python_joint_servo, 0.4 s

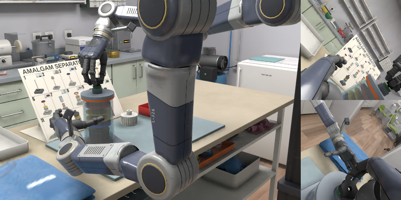R joints 5 80 -62 27 98 -91 -86, 606 -32 262, 0 0 -100, -27 96 0, 34, tips 16 22 124, 24 71 126, 6 71 125, -10 42 57, -22 41 51. L joints -5 7 8 67 118 -41 -29, 569 66 174, 34 -93 10, -94 -34 0, 96, tips 15 28 114, 21 -122 114, 4 -122 115, -13 -123 112, -28 -118 92. Torso joints 735. Base. Camera -280 663 515, 65 -70 -28, -73 -68 0
right.servo_j([0.084, 1.395, -1.081, 0.475, 1.705, -1.580, -1.496])
right.gripper.move(0.034)
right.move_thumb(0.016, 0.022, 0.124)
right.move_index(0.024, 0.071, 0.126)
right.move_middle(0.006, 0.071, 0.125)
right.move_ring(-0.010, 0.042, 0.057)
right.move_little(-0.022, 0.041, 0.051)
left.servo_j([-0.091, 0.120, 0.136, 1.163, 2.056, -0.709, -0.508])
left.gripper.move(0.096)
left.move_thumb(0.015, 0.028, 0.114)
left.move_index(0.021, -0.122, 0.114)
left.move_middle(0.004, -0.122, 0.115)
left.move_ring(-0.013, -0.123, 0.112)
left.move_little(-0.028, -0.118, 0.092)
torso.move(0.735)
base.move(0.000, 0.000, 0.000)

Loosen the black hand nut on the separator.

right.servo_j([0.154, 1.359, -1.083, 0.619, 1.675, -1.507, -1.325])
right.gripper.move(0.020)
right.move_thumb(0.016, 0.023, 0.124)
right.move_index(0.024, 0.070, 0.125)
right.move_middle(0.006, 0.070, 0.125)
right.move_ring(-0.010, 0.042, 0.056)
right.move_little(-0.022, 0.042, 0.051)
left.servo_j([-0.092, 0.120, 0.135, 1.164, 2.057, -0.708, -0.509])
left.move_thumb(0.015, 0.028, 0.113)
left.move_index(0.021, -0.122, 0.113)
left.move_middle(0.004, -0.123, 0.115)
left.move_little(-0.028, -0.119, 0.090)
